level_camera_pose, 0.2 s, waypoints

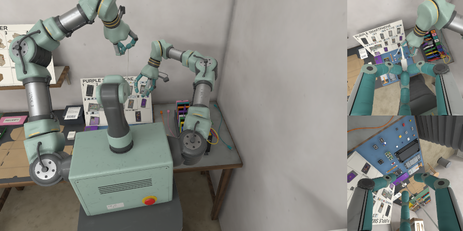R -148 675 953, -37 87 -34, -68 -50 -54, 44, tips 0 -30 147, 26 15 147, -26 15 147. L -189 397 866, 11 87 49, 94 -25 23, 7, tips 0 14 133, 11 -9 133, -5 -3 130. Base. Camera 1002, 1 66 75, 100 -2 0
R463669488463587466432450446044t500500500i500500500m500500500 L453599466511587549594475523007t500500500i500500500m500500500 B500500500

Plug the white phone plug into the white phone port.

L452599467511587549594475523000t500495497i497506496m501501499
